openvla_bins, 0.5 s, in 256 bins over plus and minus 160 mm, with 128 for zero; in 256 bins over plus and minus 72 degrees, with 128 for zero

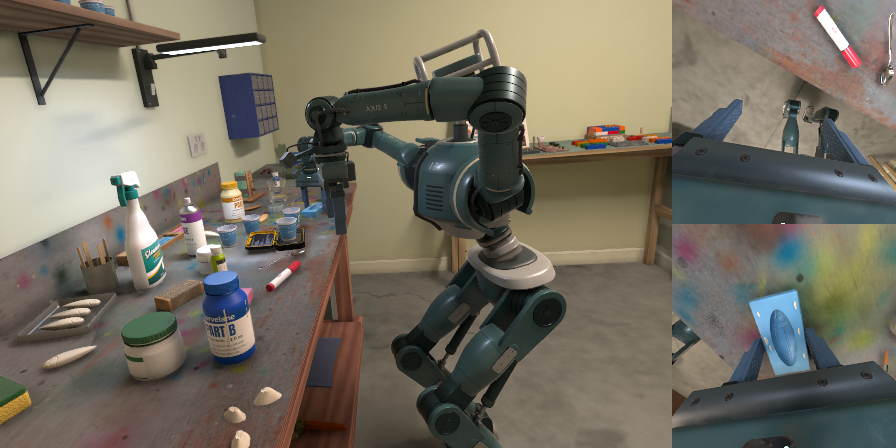R -70 -62 1477, 10 95 29, -92 -3 40, 58. L 1 -9 860, 10 95 29, -15 -28 95, 110. Base. Camera 392, -10 -95 -29

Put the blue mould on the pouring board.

128 128 128 129 128 128 116 128 128 128 128 128 128 255 128 128 128
